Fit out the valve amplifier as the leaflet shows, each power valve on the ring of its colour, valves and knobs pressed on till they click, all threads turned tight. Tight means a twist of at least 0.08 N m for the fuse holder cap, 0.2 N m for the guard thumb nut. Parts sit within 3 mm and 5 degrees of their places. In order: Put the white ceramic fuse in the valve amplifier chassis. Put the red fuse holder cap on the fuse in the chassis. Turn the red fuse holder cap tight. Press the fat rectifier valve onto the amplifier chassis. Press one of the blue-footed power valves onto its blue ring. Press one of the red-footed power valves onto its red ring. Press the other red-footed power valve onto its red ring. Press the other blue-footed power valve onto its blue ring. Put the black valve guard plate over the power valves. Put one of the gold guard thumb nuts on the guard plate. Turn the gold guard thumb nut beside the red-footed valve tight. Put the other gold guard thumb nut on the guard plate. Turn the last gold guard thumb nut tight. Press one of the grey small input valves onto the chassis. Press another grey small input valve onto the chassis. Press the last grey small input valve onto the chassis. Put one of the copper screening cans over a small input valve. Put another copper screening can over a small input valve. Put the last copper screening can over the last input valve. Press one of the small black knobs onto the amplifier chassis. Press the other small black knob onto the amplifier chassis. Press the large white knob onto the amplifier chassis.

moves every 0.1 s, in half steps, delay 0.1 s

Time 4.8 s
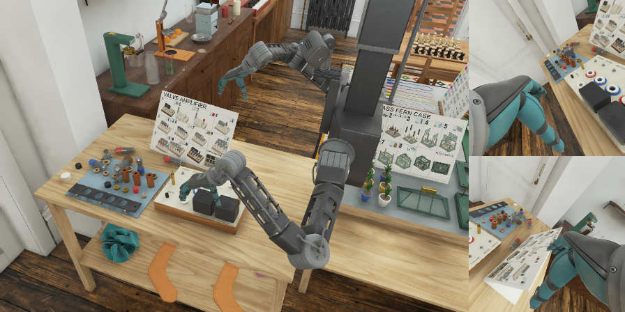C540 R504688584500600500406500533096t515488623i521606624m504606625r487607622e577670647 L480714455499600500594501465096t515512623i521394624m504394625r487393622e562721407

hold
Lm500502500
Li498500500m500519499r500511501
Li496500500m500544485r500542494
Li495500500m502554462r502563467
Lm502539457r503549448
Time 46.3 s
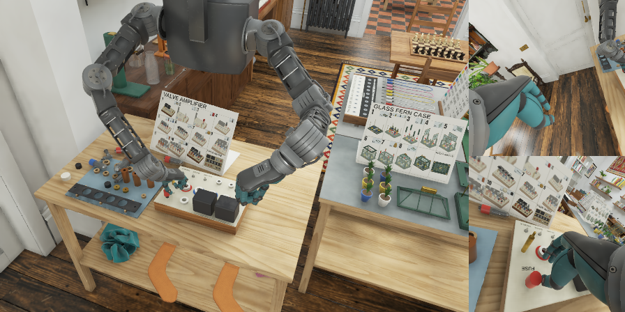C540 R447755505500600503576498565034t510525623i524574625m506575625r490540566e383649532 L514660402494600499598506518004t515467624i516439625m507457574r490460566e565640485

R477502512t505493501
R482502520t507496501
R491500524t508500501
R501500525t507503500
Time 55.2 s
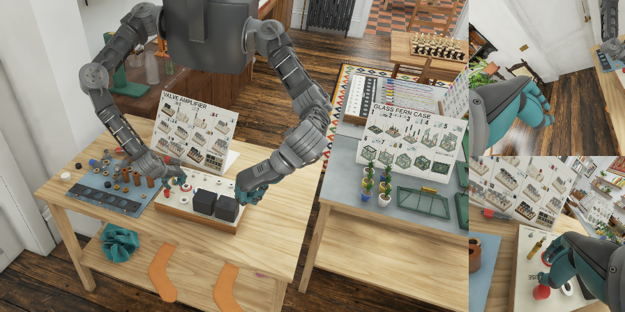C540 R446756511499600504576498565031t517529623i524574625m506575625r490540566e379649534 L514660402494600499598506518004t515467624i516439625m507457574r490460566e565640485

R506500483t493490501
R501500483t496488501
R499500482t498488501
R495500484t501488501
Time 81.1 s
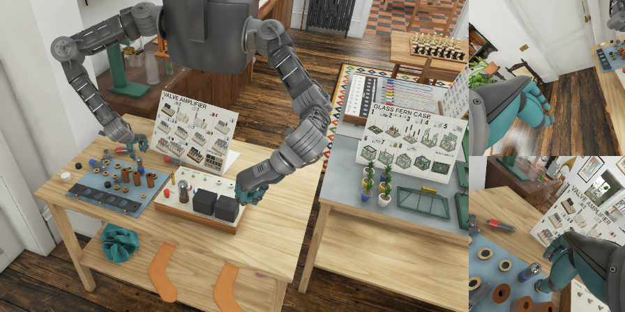C540 R402745549504600498535501594048t515515624i524578625m506579625r490540566e345641573 L514660402494600499598506518004t515467624i516439625m507457574r490460566e565640485

hold
hold
hold
Rt500501500
Rt501509499i500495499m500495499r500500499
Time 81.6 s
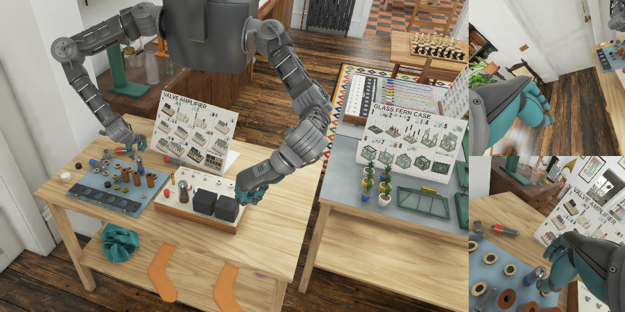C540 R400745550500600499534501594048t515515624i524578625m506579625r490540566e345641572 L514660402494600499598506518004t515467624i516439625m507457574r490460566e565640485

Rt500501500i500499500m500499500r500500501
Rt501512498i500494499m500494498r500500499
Rt500498500i500501500m501501500r500500501
R503506501
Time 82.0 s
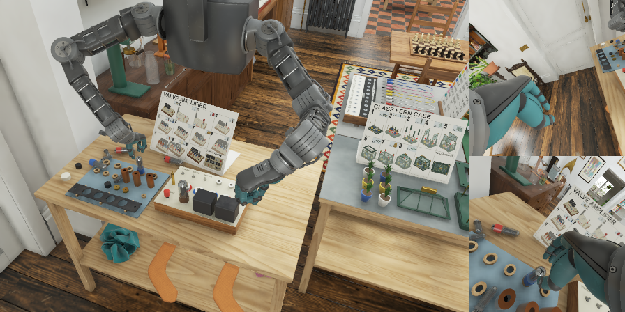C540 R400745550500600500534500594035t516523623i524573625m506574624r490540565e345641572 L514660402494600499598506518004t515467624i516439625m507457574r490460566e565640485

R505512501t499494501
R505520501
R505528501
R504532500
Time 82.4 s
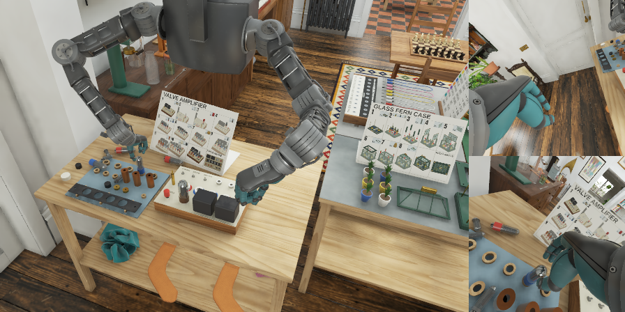C540 R401748550500600500534500594044t515518624i524576625m507577625r490540566e346643571 L514660402494600499598506518004t515467624i516439625m507457574r490460566e565640485

R503530501
R500522500
R500514500
R500506500
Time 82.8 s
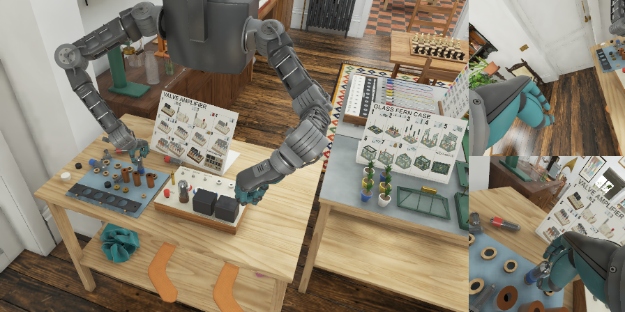C540 R402754550500600500534500594044t515517624i524576625m507577625r490540566e348646569 L514660402494600499598506518004t515467624i516439625m507457574r490460566e565640485

hold
hold
Rt500506500i500496500m500496500
hold
Rt500505500i500496500m500496500
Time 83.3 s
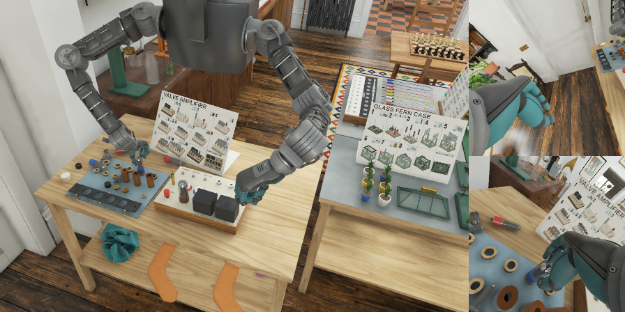C540 R402754550500600500534500594039t515521624i524574625m507574625r490540566e348646569 L514660402494600499598506518004t515467624i516439625m507457574r490460566e565640485

Rt500504500i500496500m500496500
Rt500503500m500496500
Rt500503500i500496500m500496500
Rt500504500i500496500m500496500
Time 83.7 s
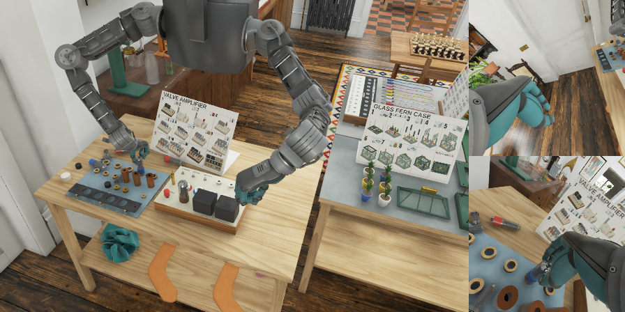C540 R402754550500600499534500594029t515525624i524569625m507569625r490540566e348646569 L514660402494600499598506518004t515467624i516439625m507457574r490460566e565640485

Rt500504500m500496500
Rt500499500i500501500m500496500
Rt500501500i500501500m499500500
Rt501516496i499493499m499494498r500500498
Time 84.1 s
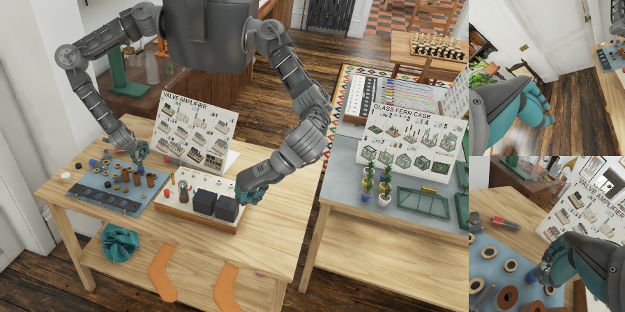C540 R402754550500600499534500594026t515525625i524568625m507565625r490540566e348646569 L514660402494600499598506518004t515467624i516439625m507457574r490460566e565640485

Rt503531489i498486496m499488495r500500497
Ri498486496m500487494r500500497
Rt503528489i498485495m500486494r500500497
Ri498484495m500485494r500500497
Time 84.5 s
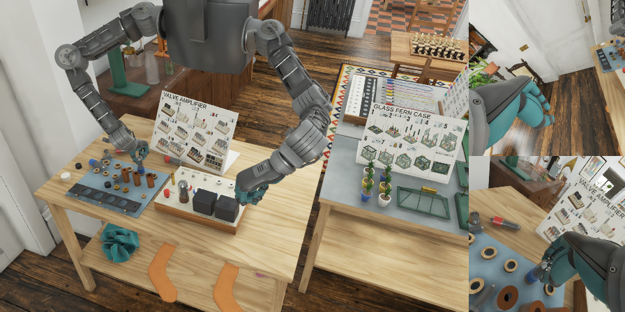C540 R402754550500600500534500594021t515530624i524567625m506565625r490540563e348646569 L514660402494600499598506518004t515467624i516439625m507457574r490460566e565640485

Rt503529489r500500497
Rt503530488i498484495r500500497
Rt503531487m499484493r500501497
R500494500i497483495r500501497
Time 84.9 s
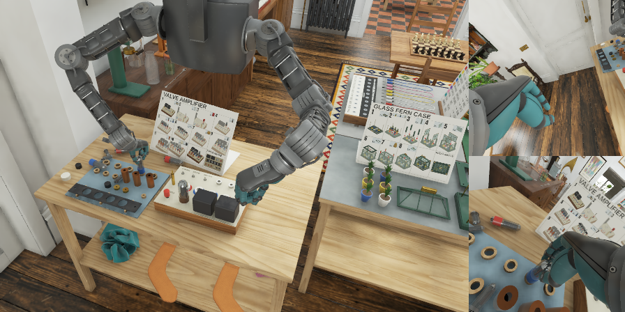C540 R402754550500600499534500594021t515530624i524566625m507565625r490540559e348646569 L514660402494600499598506518004t515467624i516439625m507457574r490460566e565640485

R502484499500502500500t503532486i497483494
R510468494500504500500t504533486i497482494m499483493r500501498
R522454487500506500500t504533485m499483492e493478492
R545442474500508500500t504534485m499482492r499502499
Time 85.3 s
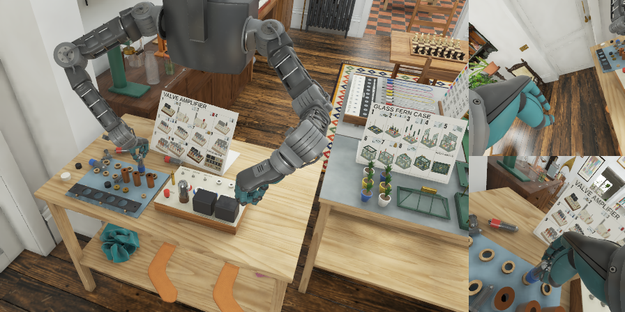C540 R403750550500600500536500593021t515530624i524566625m506565625r490542556e347645570 L514660402494600499598506518004t515467624i516439625m507457574r490460566e565640485

R566434463500514500500t504535484i497481493
R586432454502518499500
R596432446502520499500t504536484i498480493
R603430442500522500500t504536483m499481491
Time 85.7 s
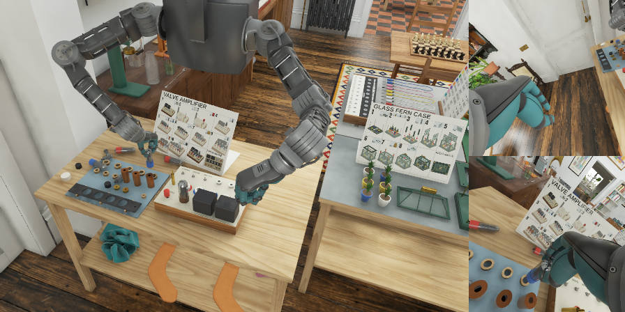C540 R418736542500600500545500589021t515530624i523566625m506565625r489543556e348642564 L514660402494600499598506518004t515467624i516439625m507457574r490460566e565640485

R604430443500522500500t504537482
R602430444502522499500
R602432444501522497500e544490437
R603432442499522498500t505536483i495479492
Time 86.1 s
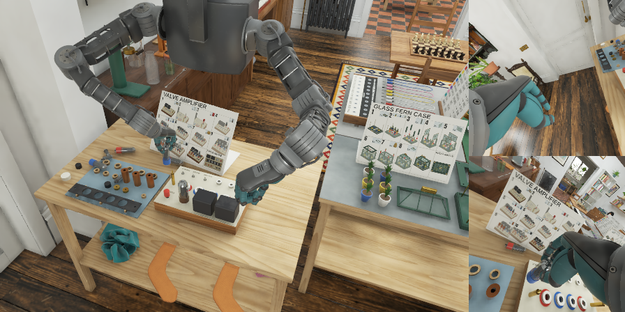C540 R439721530500600501559499581019t514531624i526566625m504564625r489543556e356642552 L514660402494600499598506518004t515467624i516439625m507457574r490460566e565640485

R603432442500522500500
R600436445500522500500
R593446450499520498500
R575472458499516498500
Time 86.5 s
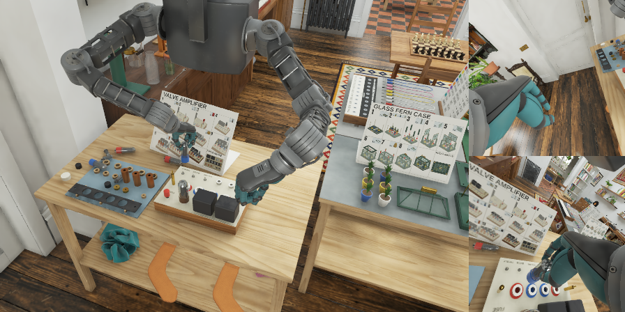C540 R461708518500600501571499570020t514531624i524567625m503564625r489543556e367639538 L514660402494600499598506518004t515467624i516439625m507457574r490460566e565640485

R558504468501512497500
R535544481502508499500
R517574493500504500500
R505592497
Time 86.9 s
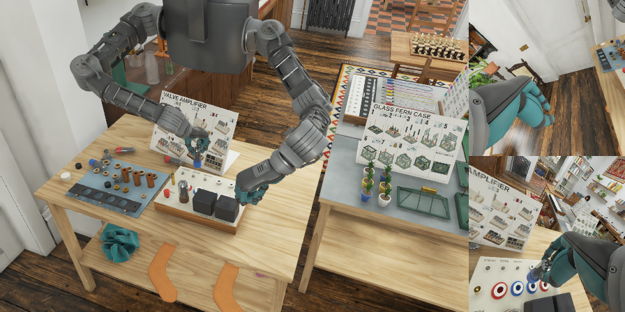C540 R471711512500600502576498565020t514531624i524567625m503564625r489543556e377641532 L514660402494600499598506518004t515467624i516439625m507457574r490460566e565640485

R499598498
R500592500
R498578501
R500556500
